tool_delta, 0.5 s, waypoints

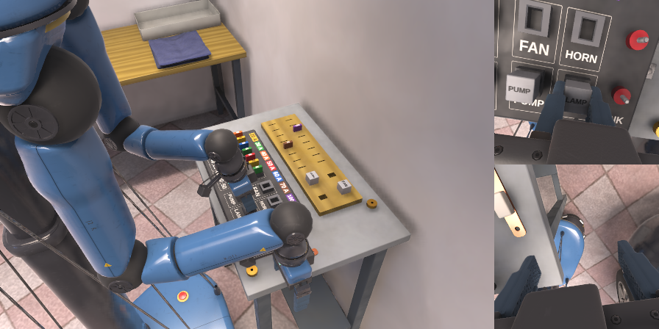R 43 739 390, 0 100 0, 34 0 -94, 94. L -48 736 631, 20 98 8, 34 0 -94, 28. Base. Camera 806, -5 69 73, 100 7 0

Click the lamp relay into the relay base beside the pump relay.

R501501501500500500500 L496499520500499500472 B500500500
